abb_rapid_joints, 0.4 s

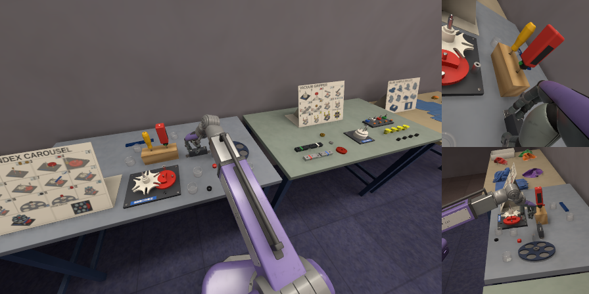R joints -17 104 97 24 -75 -40, 633 270 95, 0 0 -100, 54 84 0, 30, tips 15 25 122, 24 70 123, 7 70 122, -8 32 78, -18 32 70. Torso joints 507. Base. Camera 39 165 644, 74 -6 -67, -8 -100 0
MoveAbsJ [-17.3,103.9,96.7,23.7,-74.9,-40.3], vmax, fine, tool0;
g_MoveTo 30.4;
Set_thumb [15.1,24.7,121.9];
Set_index [23.8,69.9,123.0];
Set_middle [6.6,70.2,122.4];
Set_ring [-8.2,31.5,78.3];
Set_little [-17.8,32.3,70.2];
Set_torso [507.2];
Set_base [0.0,0.0,0.0];

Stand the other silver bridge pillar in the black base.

MoveAbsJ [-11.2,103.7,86.5,18.9,-71.7,-31.4], vmax, fine, tool0;
g_MoveTo 31.7;
Set_thumb [15.2,24.2,121.9];
Set_index [23.8,70.9,123.0];
Set_middle [6.6,71.2,122.4];
Set_ring [-8.3,31.3,77.2];
Set_little [-17.4,32.8,70.7];
Set_base [0.0,-0.1,0.0];
